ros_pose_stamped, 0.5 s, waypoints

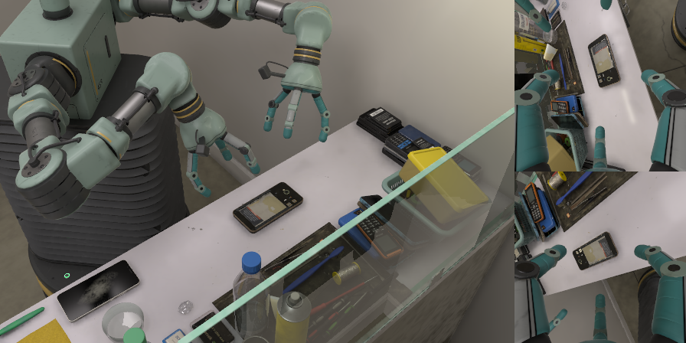R 470 -325 138, 46 -10 -88, -85 24 -47, 110, tips 0 -63 147, 55 32 146, -55 32 147. L 595 -193 144, -11 -60 -79, -78 54 -31, 130, tips 0 73 147, 63 -37 147, -63 -37 146. Camera 597 -1095 905, -6 71 -70, 100 10 1
right_pose: {position: {x: 0.4695, y: -0.3254, z: 0.1377}, orientation: {x: -0.589, y: 0.771, z: -0.183, w: 0.158}}
right_gripper: {position: 0.1102}
right_thumb: {thumb_x: 0.0000, thumb_y: -0.0628, thumb_z: 0.1471}
right_index: {index_x: 0.0547, index_y: 0.0316, index_z: 0.1463}
right_middle: {middle_x: -0.0548, middle_y: 0.0318, middle_z: 0.1466}
left_pose: {position: {x: 0.5945, y: -0.1926, z: 0.1441}, orientation: {x: 0.398, y: -0.858, z: 0.265, w: 0.188}}
left_gripper: {position: 0.1304}
left_thumb: {thumb_x: 0.0000, thumb_y: 0.0733, thumb_z: 0.1465}
left_index: {index_x: 0.0632, index_y: -0.0367, index_z: 0.1467}
left_middle: {middle_x: -0.0634, middle_y: -0.0369, middle_z: 0.1462}

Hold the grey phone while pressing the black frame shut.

finished: true
